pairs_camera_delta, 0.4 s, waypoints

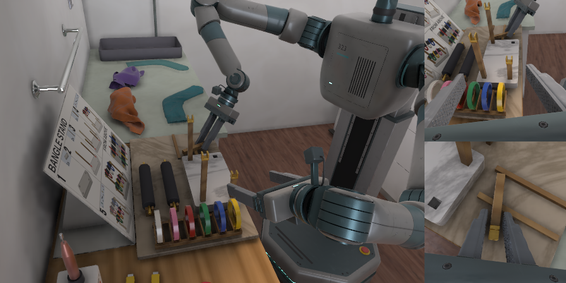R -36 9 1145, -49 86 16, -60 -46 66, 25. L 93 93 703, -41 -7 91, 90 -22 38, 100. Base. Camera 682, 4 -83 -56

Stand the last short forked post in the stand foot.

R: position x=-2 y=+3 z=+0 rotation rx=+0.2 ry=-0.2 rz=+0.3 grip=-25 | L: position x=+1 y=+0 z=+0 | base forward=+0 left=+0 turn_left=+0.0
